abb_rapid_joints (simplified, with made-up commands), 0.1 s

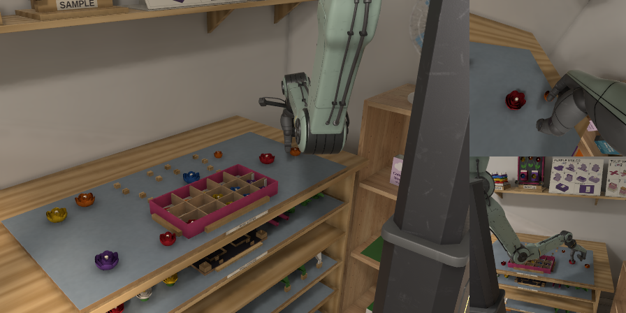R joints 48 17 81 -9 -62 15, 487 -466 939, 0 1 -100, 48 -88 -1, 32, tips 19 21 149, 19 91 150, 8 53 90, -14 48 80. Torso joints 824. Base. Camera -256 697 1506, 59 -70 -41, -77 -64 0
MoveAbsJ [48.1,16.7,81.3,-8.6,-62.2,14.6], v10, fine, tool0;
g_MoveTo 31.7;
Set_thumb [19.2,21.1,148.8];
Set_index [19.4,91.2,150.1];
Set_middle [7.9,52.6,90.2];
Set_ring [-13.5,48.5,80.2];
Set_torso [824.1];
Set_base [0.0,0.0,0.0];

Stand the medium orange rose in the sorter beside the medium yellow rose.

MoveAbsJ [50.7,22.3,72.3,-7.4,-58.1,12.3], v400, fine, tool0;
g_MoveTo 31.9;
Set_thumb [19.3,20.9,148.8];
Set_index [19.3,91.3,150.1];
Set_middle [7.9,52.6,90.1];
Set_ring [-13.3,48.5,80.6];
Set_base [0.2,0.0,0.0];
